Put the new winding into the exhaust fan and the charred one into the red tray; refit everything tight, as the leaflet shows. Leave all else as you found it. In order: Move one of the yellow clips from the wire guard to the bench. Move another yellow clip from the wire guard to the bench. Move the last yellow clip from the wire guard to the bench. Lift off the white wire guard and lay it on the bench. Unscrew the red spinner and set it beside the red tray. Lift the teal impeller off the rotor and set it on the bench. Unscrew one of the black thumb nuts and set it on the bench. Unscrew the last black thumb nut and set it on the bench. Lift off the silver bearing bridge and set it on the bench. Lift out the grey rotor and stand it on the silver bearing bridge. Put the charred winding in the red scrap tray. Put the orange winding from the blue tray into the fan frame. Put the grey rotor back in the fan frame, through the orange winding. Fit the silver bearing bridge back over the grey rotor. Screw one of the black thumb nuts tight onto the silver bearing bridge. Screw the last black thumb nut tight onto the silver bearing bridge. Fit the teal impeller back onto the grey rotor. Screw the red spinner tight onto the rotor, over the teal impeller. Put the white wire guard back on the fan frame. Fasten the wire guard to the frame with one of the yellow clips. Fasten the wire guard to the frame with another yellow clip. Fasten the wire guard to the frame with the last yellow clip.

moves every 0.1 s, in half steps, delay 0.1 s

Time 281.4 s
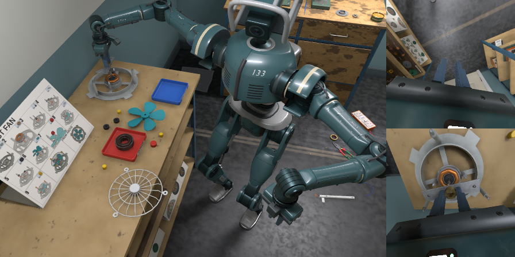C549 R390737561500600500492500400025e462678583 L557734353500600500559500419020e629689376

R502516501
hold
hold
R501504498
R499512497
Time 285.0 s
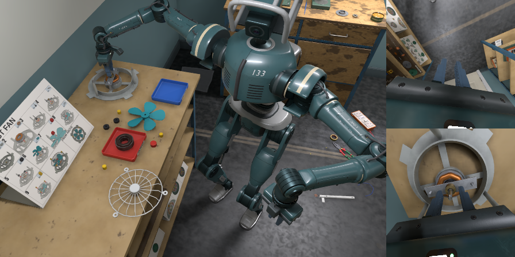C549 R390748561500600500493500400038e461679582 L557734353500600500559500419020e629689376

R502432464500504500500
R502464441500504500500
R503494419500504500500
R506514402500504500500
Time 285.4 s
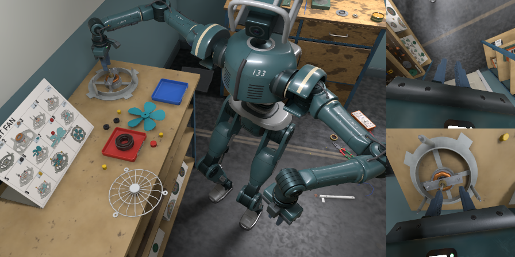C549 R391736552499600500490500400038e461678582 L557734353500600500559500419020e629689376

R507526393500504500500
R507530388498504499500
R508532391
R507532396500504500500
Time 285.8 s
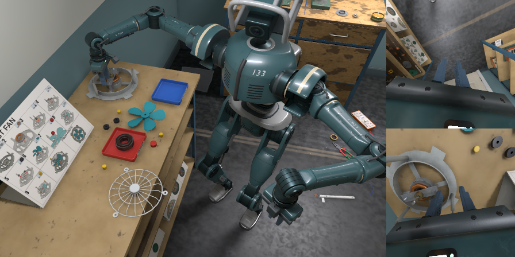C549 R392741530500600500487500401038e454684576 L557734353500600500559500419020e629689376

R506530397500504500500
R506530397500504500500e461534443
R506530397
R507530393499504502500
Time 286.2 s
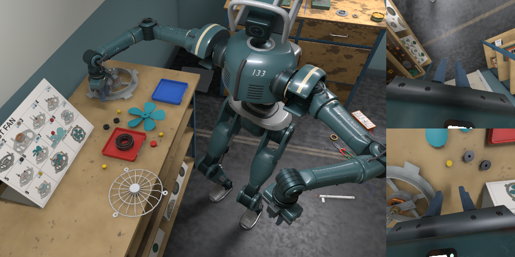C549 R393747509500600500485500401038e446692565 L557734353500600500559500419020e629688376

R508536391
R506542402498504499500
R504550426498504499500
R503548455
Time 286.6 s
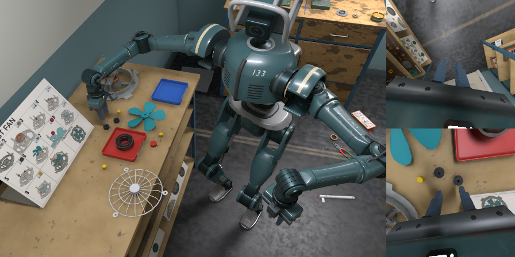C549 R395755488501600500482500402038e439700550 L557734353500600500559500419020e629688376

R501540482
R500526496
hold
hold
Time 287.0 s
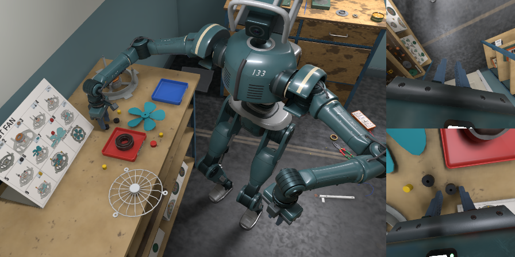C549 R395762484500600500481500402038e438703545 L557734353500600500559500419020e629688376

hold
R500508500
R500516500502500501497
R500522500
R500522500
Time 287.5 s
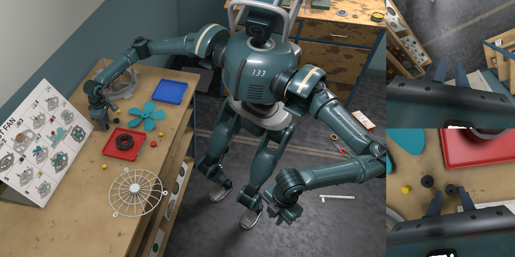C549 R395764484500600500481500402037e439704545 L557734353500600500559500419020e629688376

R500516500
R500508500
hold
hold
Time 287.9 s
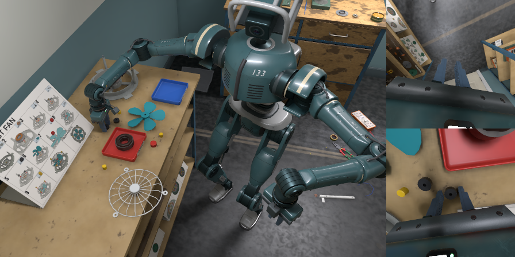C549 R395767483500600500481500402035e439705544 L557734353500600500559500419020e629688376

R500500500499500502465
hold
hold
hold
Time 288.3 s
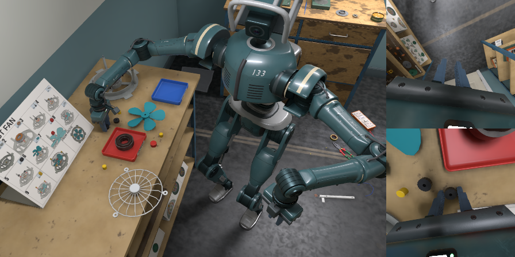C549 R395767484499600500481500402027e439705544 L557734353500600500559500419020e629688376

R500498500
R500492500
R499484502
R498466511
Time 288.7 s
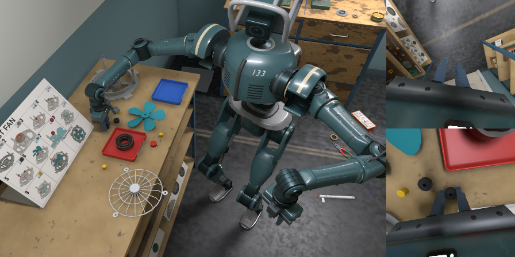C549 R395767484499600500481500402026e439705545 L557734353500600500559500419020e629688376

R499450525
R499448550
R497456572
R496466586499500497500
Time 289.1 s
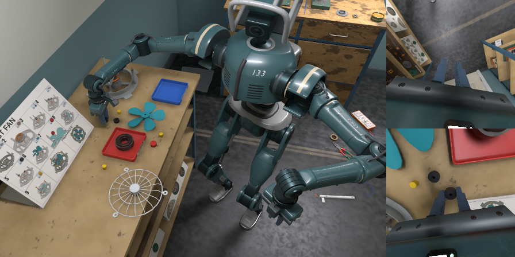C549 R394758489499600500481500402026e440701550 L557734353500600500559500419020e629688376

R496472590
R496476590
R497476589
R495474588
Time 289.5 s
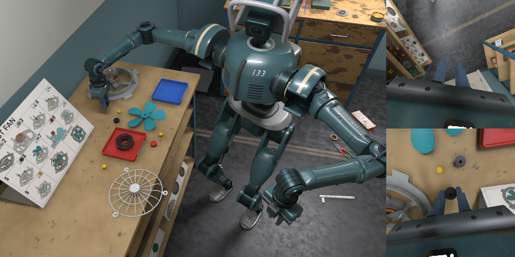C549 R394752507500600499481499402026e445694563 L557734353500600500559500419020e629688376

R494474589
R496474590
R496476590
R495476592
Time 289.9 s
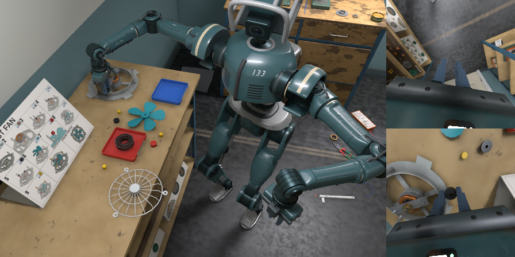C549 R393747526500600499481499402026e452686573 L557734353500600500559500419020e629688376

R496474595
R498472596
R497474593
R496482586
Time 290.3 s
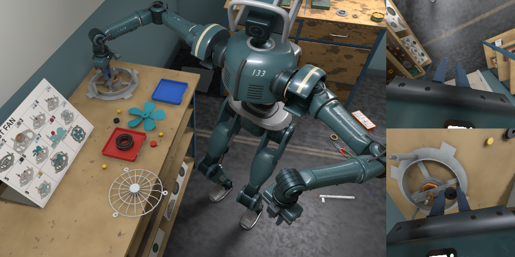C549 R392741545500600499481499402026e459679580 L557734353500600500559500419020e629688376

R495490580e520494517
R496498586
R496506590
R499530578
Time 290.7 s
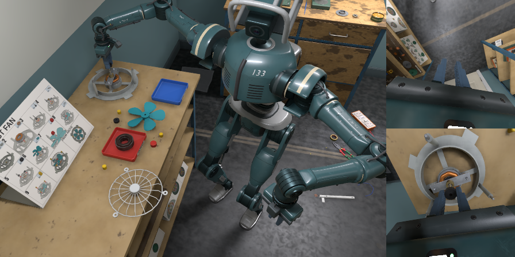C549 R392739563500600499481499402026e464677584 L557734353500600500559500419020e629688376

R498552552
R498552527
R499536509
R500516500
